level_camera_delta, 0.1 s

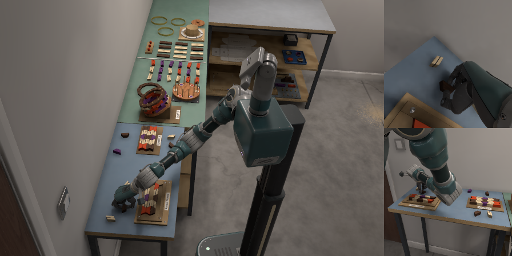R -230 1422 1023, -2 100 1, -100 -2 -3, 7, tips 17 30 107, 18 60 108, 6 43 74, -10 40 66, -21 39 59. Base. Camera 1433, 4 67 74, 100 -5 0

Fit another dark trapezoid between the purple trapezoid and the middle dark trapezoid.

R500500500500500500498t500501499i500498499m500501500r500500500l500500500 B500500500
